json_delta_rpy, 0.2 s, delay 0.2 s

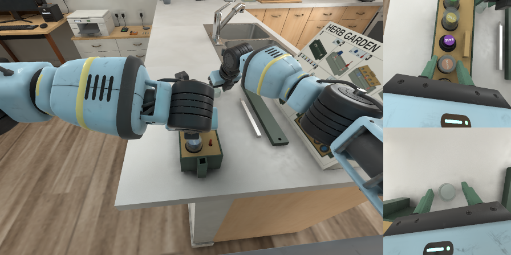R 764 -173 937, 45 14 -88, 28 -96 -1, 68. L 500 -40 1008, 60 -7 -80, -10 -100 1, 46. Base. Head -6 47. Camera 178 -8 1344, 68 -7 -73, -10 -100 0

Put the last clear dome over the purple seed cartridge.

{"right": {"grip": 0.02}, "left": {"grip": 0.47}}
